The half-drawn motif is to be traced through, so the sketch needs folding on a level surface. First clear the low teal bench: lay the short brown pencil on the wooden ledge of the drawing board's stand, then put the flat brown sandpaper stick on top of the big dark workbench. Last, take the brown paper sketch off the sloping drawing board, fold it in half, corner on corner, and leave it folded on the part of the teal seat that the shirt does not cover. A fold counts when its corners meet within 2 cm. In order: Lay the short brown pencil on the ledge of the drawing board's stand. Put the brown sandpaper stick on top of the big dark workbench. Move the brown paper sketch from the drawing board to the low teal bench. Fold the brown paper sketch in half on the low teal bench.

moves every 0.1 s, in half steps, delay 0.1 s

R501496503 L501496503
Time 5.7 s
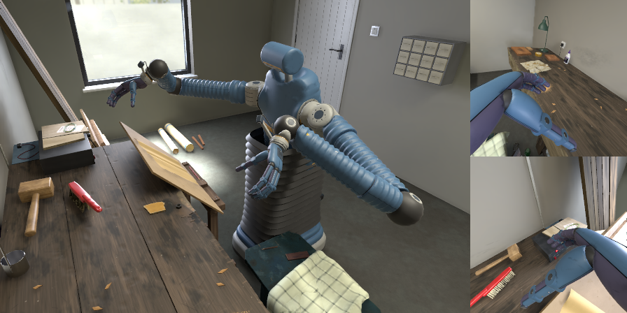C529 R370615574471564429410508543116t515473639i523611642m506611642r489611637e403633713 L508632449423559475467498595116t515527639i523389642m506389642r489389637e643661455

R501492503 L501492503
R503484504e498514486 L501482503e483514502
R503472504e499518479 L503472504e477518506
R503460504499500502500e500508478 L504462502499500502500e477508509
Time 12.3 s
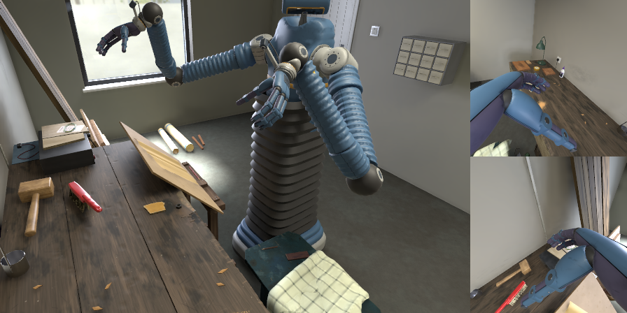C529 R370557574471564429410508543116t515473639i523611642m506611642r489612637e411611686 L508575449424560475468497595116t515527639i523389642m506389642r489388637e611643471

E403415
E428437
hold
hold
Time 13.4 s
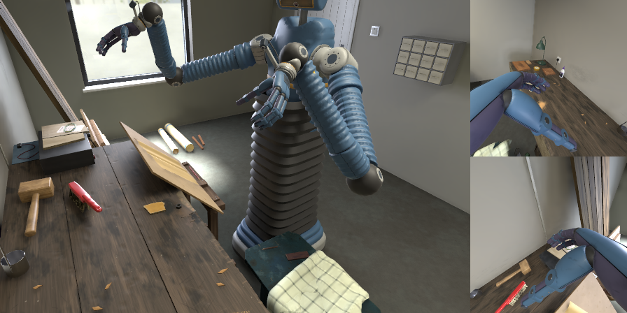C529 R370557574471564429410508543116t515473639i523611642m506611642r489612637e411611686 L508575449424560475468497595116t515527639i523389642m506389642r489388637e611643471

Lr499546493
Li501500500r500570467
Lr502565441
Lr502534447
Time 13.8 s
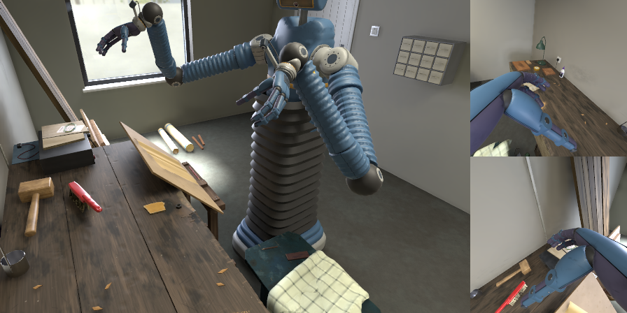C529 R370557574471564429410508543116t515473639i523611642m506611642r489612637e411611686 L508575449424560475468497595116t515527639i524389642m506389642r489449618e611643471

hold
hold
Lr500500493
Le512492496
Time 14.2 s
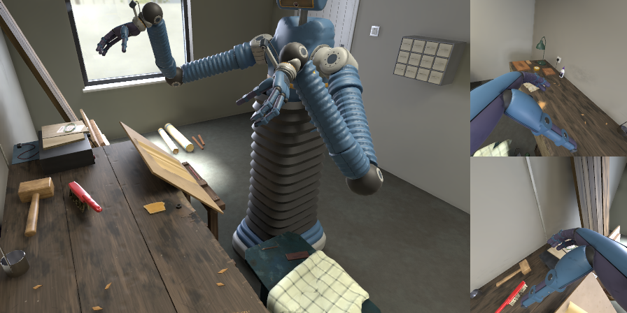C529 R370557574471564429410508543116t515473639i523611642m506611642r489612637e411611686 L508575449424560475468497595116t515527639i524389642m506389642r491469576e611643471

Le536472484
Le554454476
L502496503e560448474
L502494503498500501500e557444476
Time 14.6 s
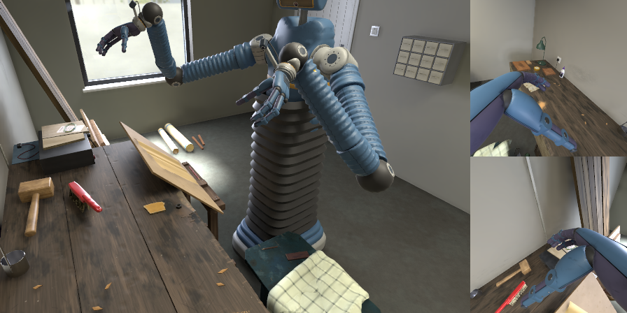C529 R370557574471564429410508543116t515473639i523611642m506611642r489612637e411611687 L507575449424560475467498595116t515527639i524389642m506389642r491469571e618637468

Le554440479
R500498503 Le552440480
Le547440483
Le544440486
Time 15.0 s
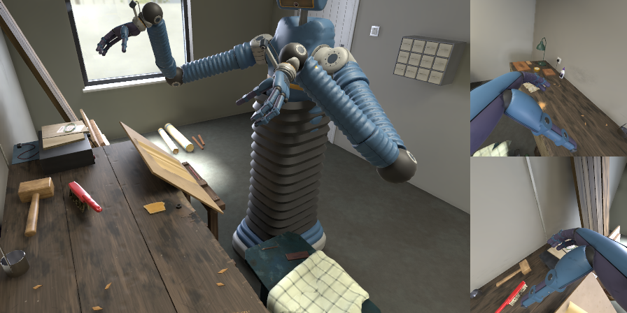C529 R370557574471564429410508543116t515473639i523611642m506611642r489612637e411611687 L508575449423559474467498594116t515527639i524389642m506389642r491469571e630624463

Le545440487
Le541438488
Le535438490
Le531442492
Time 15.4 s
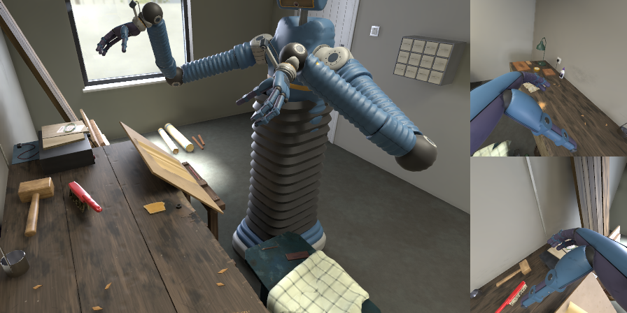C529 R370557574471564429410508543116t515473639i523611642m506611642r489612637e411611687 L508575448423559474467498594116t515527639i524389642m506389642r491469571e640611460

Le528446495
Le526448496
Le522452496
Le518456497
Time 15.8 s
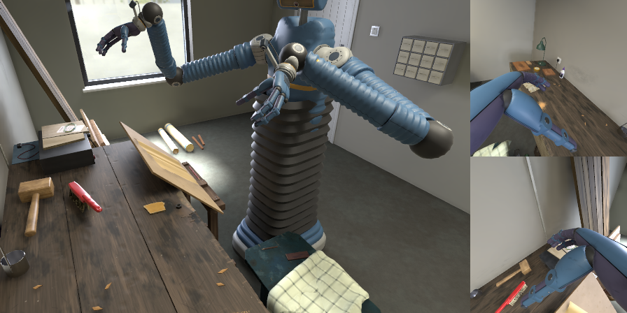C529 R370557574471564429410508543116t515473639i523611642m506611642r489612637e411611687 L508575448423559475467498594116t515527639i524389642m506389642r491469571e647598459

L503508510498502497500t500497501i500504500m500504500e517468500
L506528518494506492500t500493502i500507500m500507500
L507552527488510487500t500490502i500510500m500510500
L506576535482512481500t500489502i500510500m500511500
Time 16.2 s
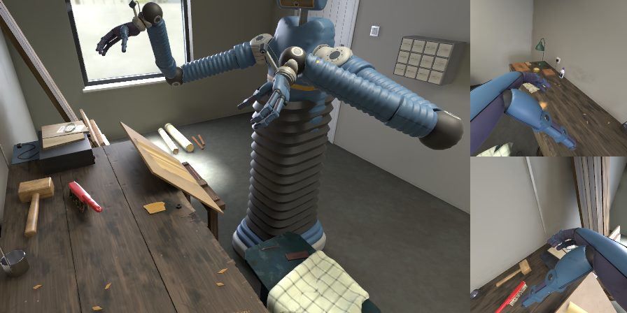C529 R370557574471564429410508543116t515473639i523611642m506611642r489612637e411611687 L508579451425561475470502595114t515523640i524395642m506394642r491469571e652591459

L501590536479514478500t500491503i500511500m500511500
L497598530478516476500t500490502i500511500m500511500
L490602524478516476500t500488500i500511500m500511500
L488602521478514476500t500488499i500511500m500511500e490530503
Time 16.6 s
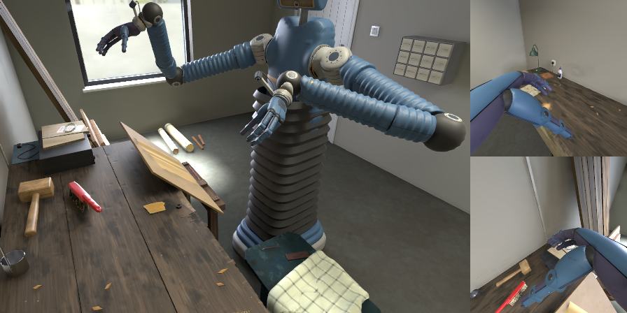C529 R370557574471564429410508543116t515473639i523611642m506611642r489612637e411611687 L509600457433569472482521596085t515509645i524409642m506408642r491469571e656593461

L489602523481514477500i500511500m500511500
L494600526481514477500t500497500i500511500m500511500
L498602531480512480500t500498498i500511500m500511500
L500600537482512481500t500496498i500511500m500511500
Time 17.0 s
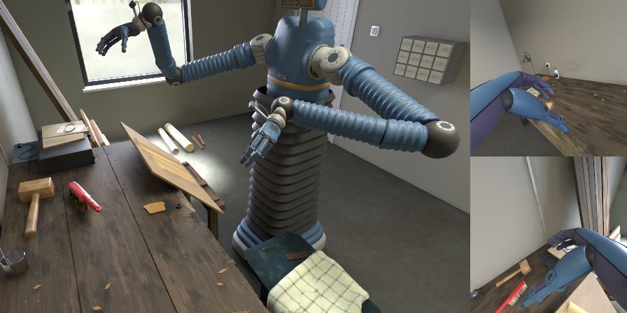C529 R370557574471564429410508543116t515473639i523611642m506611642r489612637e411611687 L507623461442575468497537593065t515502644i524422642m506422642r491469571e655600462

L505598541483512480500t500495500i500511500m500511500e490540507
L508596546483512480500t500493501i500510500m500510500e490538507
L512594551484512482500t500491501i500505500m500505500e490542510
L517592554484510482500t500490501i500503500m500503500e489548513
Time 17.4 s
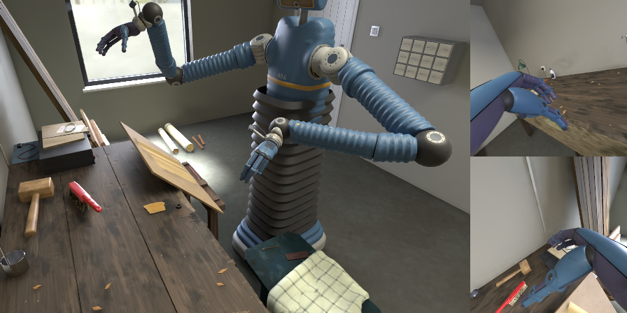C529 R370557574471564429410508543116t515473639i523611642m506611642r489612637e411611687 L509645469450578463511548587044t515495643i524436642m506436642r491469571e653608463

L521588556487508482500t500489501e489548513
L523586560490506483500t500489501e491550514
L527584565492506481500t500490501i499506498m500506498r500499499e487550517
L531580567493504483500t499500500i500501500m500501500r501500500e488550518
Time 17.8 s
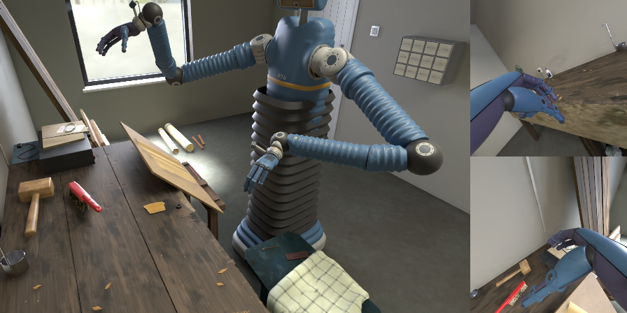C529 R370557574471564429410508543116t515473639i523611642m506611642r489612637e411611686 L513664481458581458522554581029t515482645i524438642m506438642r491469570e651618466

L532576568496502484500t500500499e490554520
L536574570498500484500t500495500i500501500m500501500e488554521
L536572570499498486500t501481500i499507498m500507497r500499497
L537570569501496484500t500499500i500499500m500499500r499500500
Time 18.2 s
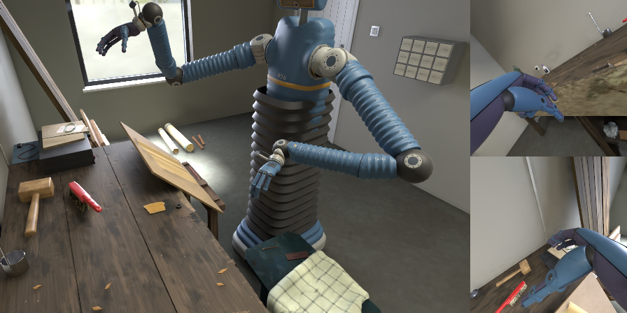C529 R370557574471564429410508543116t515473639i523611642m506611642r489612637e411611687 L521681495467584456530553579022t515478645i524440642m506440642r492469570e649629471

L535574566507494485500
L533578563511490487500e483558532
L528582556512486489500r500500501e480560534
L525588551515482489500e481562538
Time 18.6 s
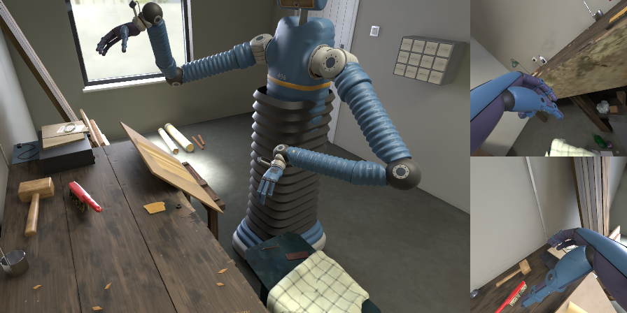C529 R370557574471564429410508543116t515473639i523611642m506611642r489612637e411611686 L529698509478588459530546583025t515478644i524439642m506439642r491469570e647641477

L521590549519480492500e483562542
L519590548521478492500e486560545
L521592546523476494500e489558547
L520592545523476494500e492554547
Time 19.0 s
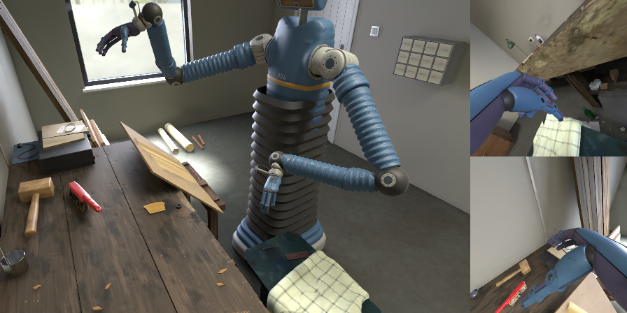C529 R370557574471564429410508543116t515473639i523611642m506611642r489612637e411611686 L534719519489594469519533593025t515479644i524438642m506438642r491469571e644654486

L519592543521478495500e495550548
L520592542519478496500e498546548
L525594541518478497500e501542549
L524594540518480497500e503538549
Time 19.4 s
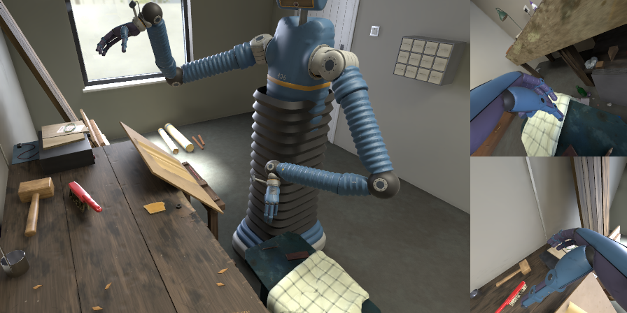C529 R370557574471564429410508543116t515473639i523611642m506611642r489612637e411611686 L538740529496598482504518598025t515479644i524438642m506438642r491469571e643665496

L525594539516480498500e507536547
L527594537513480501500e507534547
L527596535512482503500e508532546
R503496500 L528596532511482505500e508528546
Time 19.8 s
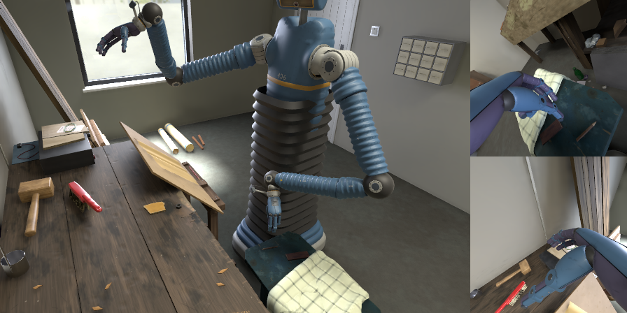C529 R370557574471564429410508543116t515473639i523611642m506611642r489612637e411611686 L544761538499600493489507599025t515479644i524438642m506438642r491469571e644673506

L529594533511484505500e508528546
L528590529510484503500e504524544
L523574525507486503500e495518528
L517550517505490504500e484506502
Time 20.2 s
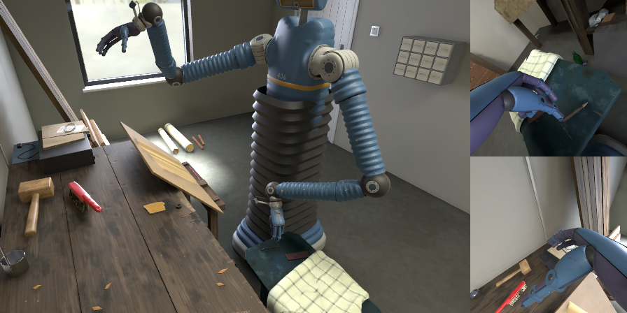C529 R370557574471564429410508543116t515473639i523611642m506611642r489612637e411611686 L549781545497600500477499597025t515479644i524438642m506438642r491469571e646678516

L510528510e483500490
Le490500493
hold
hold
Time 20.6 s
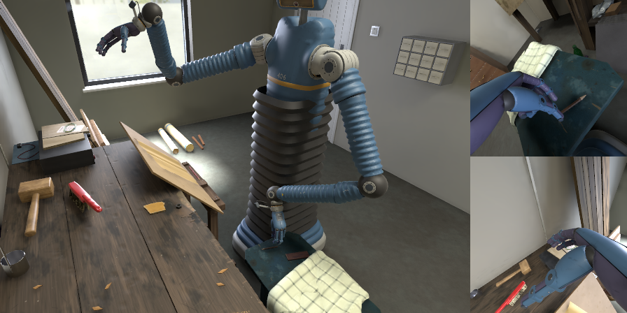C529 R370558574471564429410508543116t515473639i523611642m506611642r489612637e411611686 L551787547495600501474497596025t515479644i524438642m506438642r491469571e644679516

hold
hold
hold
L500496500
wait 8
L495510494
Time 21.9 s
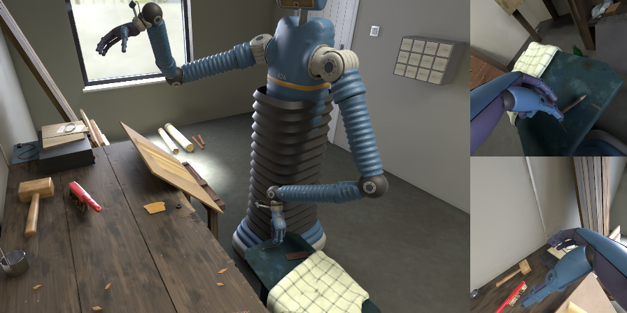C529 R370557574471564429410508543116t515473639i523611642m506611642r489612637e411611686 L551786547495600502474497597025t515479644i524438642m506438642r491469571e644679516

L489524488500498500500
L488536487
L492538489
L495534494
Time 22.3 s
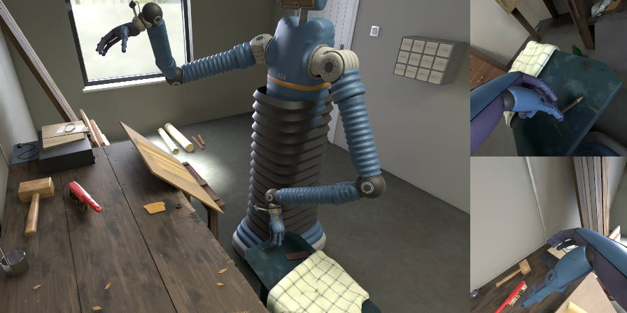C529 R370557574471564429410508543116t515473639i523611642m506611642r489612637e411611686 L549791545496600502473497596025t515479644i524438642m506438642r491469571e642681517

L499526498e485506506
L500514500
L502502499
hold
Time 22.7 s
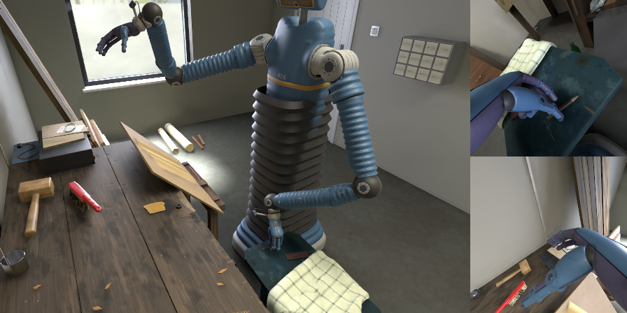C529 R370557574471564429410508543116t515473639i523611642m506611642r489612637e411611686 L548797544495600502473497596025t515479644i524438642m506438642r491469571e639682519

hold
hold
L500502500
L500508500
L500510500
